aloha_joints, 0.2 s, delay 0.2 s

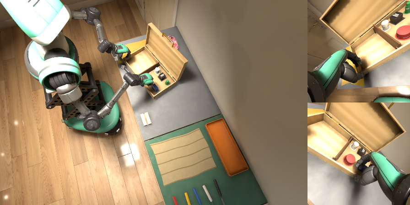R joints 12 37 -2 124 38 -82 7, 473 -246 81, 1 0 -100, 96 29 1, 24, tips 15 27 124, 24 66 125, 6 66 125, -10 40 66, -22 39 60. L joints 63 20 -78 120 22 -112 97, 403 -15 83, 0 -1 -100, -96 -28 0, 24, tips 15 -27 124, 24 -67 126, 6 -66 125, -10 -41 66, -21 -39 59. Torso joints 231. Base. Camera 311 -826 1230, 13 35 -93, 94 -34 0
[1.107, 0.350, -1.369, 2.094, 0.391, -1.960, 1.687, 0.25, 0.015, -0.027, 0.124, 0.024, -0.067, 0.126, 0.006, -0.066, 0.125, -0.010, -0.041, 0.066, -0.021, -0.039, 0.059, 0.210, 0.638, -0.039, 2.163, 0.671, -1.430, 0.114, 0.25, 0.015, 0.027, 0.124, 0.024, 0.066, 0.125, 0.006, 0.066, 0.125, -0.010, 0.040, 0.066, -0.022, 0.039, 0.060, 0.231, 0.000, 0.000, 0.000]

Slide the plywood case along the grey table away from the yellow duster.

[1.060, 0.361, -1.425, 2.050, 0.324, -1.891, 1.702, 0.13, 0.015, -0.033, 0.124, 0.024, -0.060, 0.125, 0.006, -0.060, 0.125, -0.010, -0.041, 0.067, -0.021, -0.039, 0.059, 0.139, 0.620, -0.058, 2.130, 0.620, -1.337, 0.100, 0.14, 0.015, 0.032, 0.123, 0.024, 0.061, 0.125, 0.006, 0.060, 0.125, -0.010, 0.040, 0.066, -0.021, 0.039, 0.059, 0.231, 0.000, 0.000, 0.000]
